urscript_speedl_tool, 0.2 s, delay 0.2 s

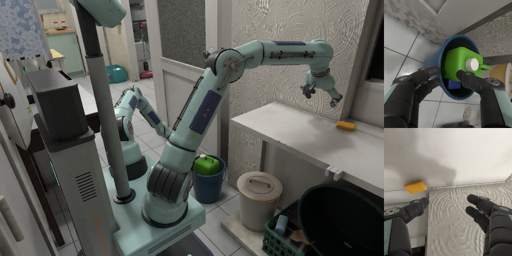R 543 415 1036, 40 79 46, -57 -18 80, 86, tips 0 -55 176, 15 53 178, -15 54 178. L -67 1017 1546, 64 77 -5, 70 -61 -37, 35, tips 0 30 177, 15 -28 178, -15 -28 178. Camera 1354, -2 46 89, 100 4 0

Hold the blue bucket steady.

speedl(in_tool([-0.019, -0.178, 0.032, -0.03, 0.20, -0.52]), a=5) # right
rq_move(110) # right
set_thumb([0.000, 0.000, 0.000]) # right
set_index([0.000, 0.000, 0.000]) # right
set_middle([0.000, 0.000, 0.000]) # right
speedl(in_tool([0.000, 0.000, 0.000, 0.00, 0.00, 0.00]), a=5) # left
rq_move(196) # left
set_thumb([0.000, 0.000, 0.000]) # left
set_index([0.000, 0.000, 0.000]) # left
set_middle([0.000, 0.000, 0.000]) # left
